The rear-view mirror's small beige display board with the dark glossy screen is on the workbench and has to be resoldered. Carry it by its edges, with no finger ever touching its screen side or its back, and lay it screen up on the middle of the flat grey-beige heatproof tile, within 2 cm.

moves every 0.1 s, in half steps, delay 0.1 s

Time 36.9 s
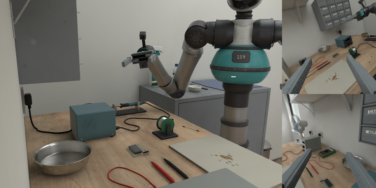C513 R499522463483508402403516518080e545564555 L605532422400506505507524597080e700542476

hold
R500504482506496501500
R500512456517490506500
R500520439525484507500
R502526437529482508500
R502532441529480508500
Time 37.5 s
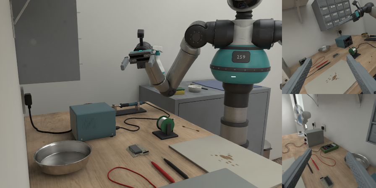C513 R499526452493523403401509509080e529559551 L605532422400506505507524597080e700542476

R503536445529480508500
R503538451532480510500
R502542457532482510500
R501546464529482508500
R502550467529482508500
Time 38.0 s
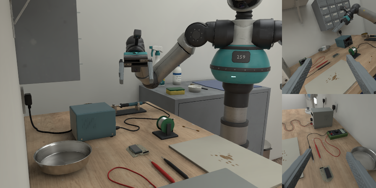C513 R499537439507550414400501492080e511547543 L605532422400506505507524597080e700542476

R502550471529480508500
R503552475530480510500
R501556480530482510500
R502558484531482508500e481478452
R502560486531480508500
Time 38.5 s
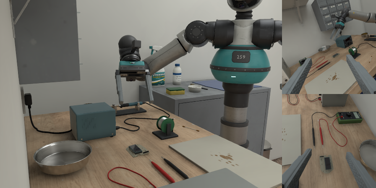C513 R500552432516573434403498474080e502537532 L605532423400506505507524597080e700542476

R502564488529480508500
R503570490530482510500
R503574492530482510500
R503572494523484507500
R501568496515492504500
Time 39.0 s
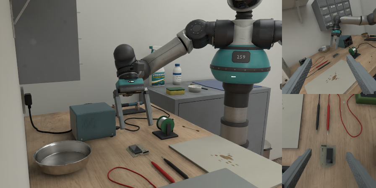C513 R500571430519589459410500457080e502536518 L605532422400506505507524597080e700542476

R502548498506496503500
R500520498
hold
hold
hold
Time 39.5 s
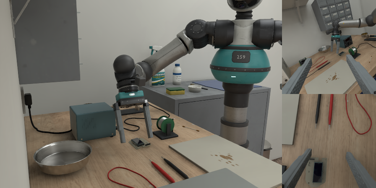C513 R500577429519591462411500455080e503537517 L605532422400506505507524597080e700542476

R501500506
R504502532506498503500
R508504557515496506500e492496531
R509510567517496508500e491496538
R508514561515496508500e493494535
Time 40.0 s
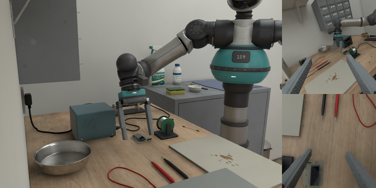C513 R502578439515594470411500454080e501536523 L605532423400506505507524597080e700542476

R505510540511496505500
R500504514
hold
hold
R504502528500496500484
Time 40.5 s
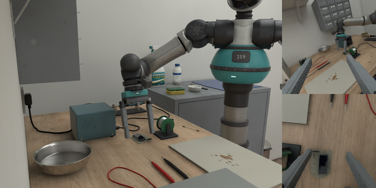C513 R502580445514596475412500452080e501536526 L605532422400506505507524597080e700542476

R507504552500492500500
R506504542
hold
hold
hold
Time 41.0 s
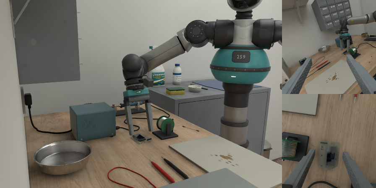C513 R503580452515596475414500449064e499533534 L605532422400506505507524597080e700542476

R500500500500498500500
R500500500
hold
hold
R498512500
R498524502
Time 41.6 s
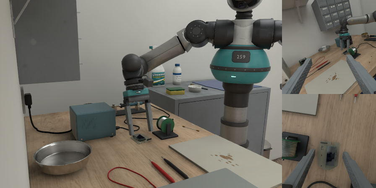C513 R503581452515596475414500448064e500534534 L605532423400506505507524597080e700542476

R498528502
R500522500
R500514500
hold
hold
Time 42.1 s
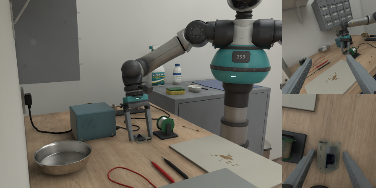C513 R503586452515596475414500448064e500535534 L605532423400506505507524597080e700542476

R500504500500500500495
hold
R500504500500500500495
hold
R500504500500500500495
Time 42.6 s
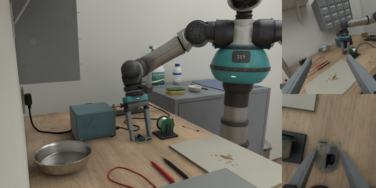C513 R503586452515596475414500448055e500535534 L605532423400506505507524597080e700542476

hold
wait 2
R500496500500500500495
R500482500
R503462494
R508446487
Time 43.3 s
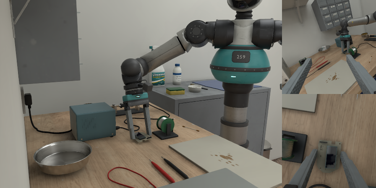C513 R503582452515596475414500448054e500534534 L605532423400506505507524597080e700542476

R510452485
hold
R502496498
hold
hold
R517500474
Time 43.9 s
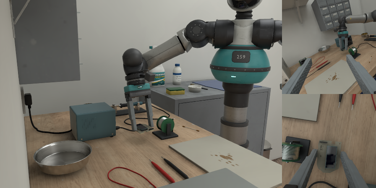C513 R505576450515596475414500448054e499532531 L605532422400506505507524597080e700542476

R535500447
R551500428e526530422
R558500425e533530417
R569498428
R576498433
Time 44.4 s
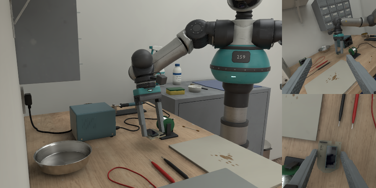C513 R516576434516596475414500448054e506539511 L605532423400507505507524597080e700542476

R583500444
R589500454
R594500463
R597500469
R597500475e550516455
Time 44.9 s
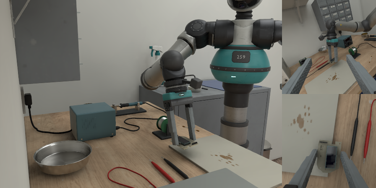C513 R540576421515596475414500448054e517542496 L605532422400507505507524597080e700542476

R596500479e553516456
R586508482e550514465
R573518484
R549530489
R525538495
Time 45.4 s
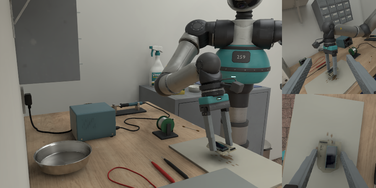C513 R563578415515596475414500448054e529546488 L605532422400506505507524597080e700542476

R508532499
R500520500
hold
hold
R500506500
